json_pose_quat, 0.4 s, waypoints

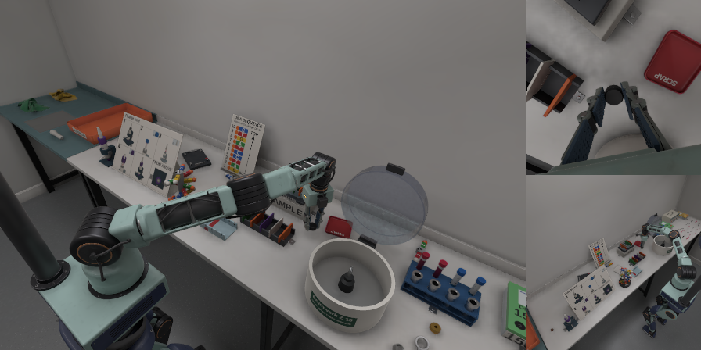R 635 -278 887, 0 0 -100, 80 -60 0, 30. Base. Camera -128 -575 1687, 66 47 -58, 59 -81 2
{"arm": {"position": [0.635, -0.278, 0.887], "rotation": [0.001, 0.896, 0.445, 0.001], "gripper": 0.030}, "base": [0.000, 0.000, 0.000]}

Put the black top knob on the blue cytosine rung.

{"arm": {"position": [0.593, -0.173, 0.979], "rotation": [0.001, 0.839, 0.544, 0.002], "gripper": 0.022}}
